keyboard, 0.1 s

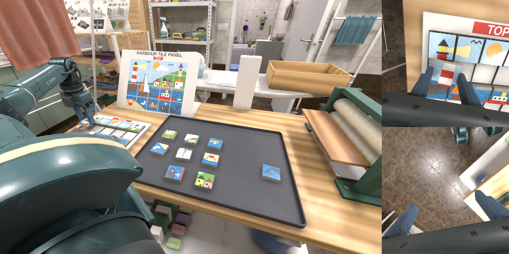R 486 98 -110, 0 100 0, -66 0 75, 110. L -428 343 566, 1 100 0, 92 -1 -39, 47. Base. Head 49 34. Camera 1196, 0 56 83, 100 0 0

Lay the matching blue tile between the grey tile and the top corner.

L> a4 q2 x12
